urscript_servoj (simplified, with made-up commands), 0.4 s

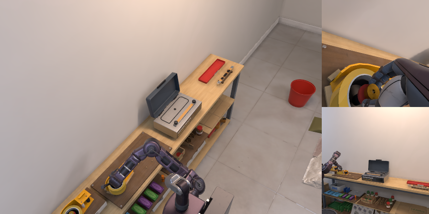R joints 128 1 -129 98 94 -74 128, 507 1 865, 1 0 -100, 75 -66 1, 26, tips 14 19 105, 20 57 106, 5 57 106, -8 35 47, -18 35 43. Torso joints 491. Base. Camera -246 536 2390, 41 -56 -72, -82 -56 -3
servoj([2.2254, 0.0250, -2.2530, 1.7174, 1.6413, -1.2935, 2.2309])
rq_move(173)
set_thumb([0.014, 0.019, 0.105])
set_index([0.020, 0.057, 0.106])
set_middle([0.005, 0.057, 0.106])
set_ring([-0.008, 0.035, 0.047])
set_little([-0.018, 0.035, 0.043])
set_torso([0.491])
set_base([0.000, 0.000, 0.0000])

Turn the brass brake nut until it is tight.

servoj([2.1784, 0.3365, -2.1748, 1.9431, 1.2668, -0.9415, 1.5986])
rq_move(144)
set_thumb([0.013, 0.016, 0.105])
set_index([0.020, 0.064, 0.105])
set_middle([0.005, 0.063, 0.106])
set_ring([-0.008, 0.035, 0.052])
set_little([-0.017, 0.033, 0.049])
set_torso([0.490])
set_base([0.000, 0.000, -0.0002])
